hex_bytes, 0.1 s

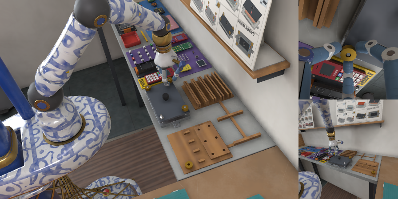R -51 790 958, 1 100 0, -97 1 -23, 27, tips 0 -21 146, 19 11 146, -19 11 147. Base. Camera 1695, -12 68 73, 99 17 0

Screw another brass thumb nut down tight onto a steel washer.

7FF80680180680F76BDC180081C8017ED7F68018197F7801800800800
